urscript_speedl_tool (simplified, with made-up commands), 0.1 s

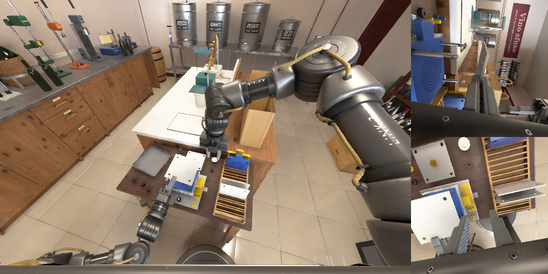R 35 496 366, 0 100 0, 96 0 -27, 34. L -151 614 313, 28 0 96, 13 -99 -4, 3. Base. Head 0 46. Camera 1617, 0 72 70, 100 0 0

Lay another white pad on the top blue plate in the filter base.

right: speedl(in_tool([0.000, 0.000, 0.000, 0.00, 0.00, 0.00]), a=5)
right: rq_move(177)
left: speedl(in_tool([0.005, -0.068, -0.004, 0.00, 0.02, -0.30]), a=5)
left: rq_move(255)
set_base([0.000, 0.000, 0.00])
set_head([0.00, 0.00])
